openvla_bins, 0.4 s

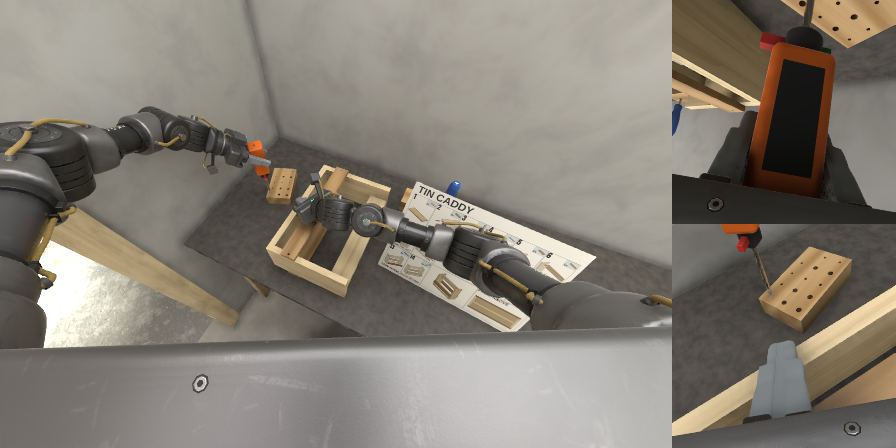R -112 -71 771, -56 -23 80, 74 -57 36, 0. L -227 -210 779, 71 10 69, -37 -79 49, 42. Base. Camera 765, 0 -53 -85

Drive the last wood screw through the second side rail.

128 128 128 128 128 128 0 128 129 129 128 128 128 74 128 128 128
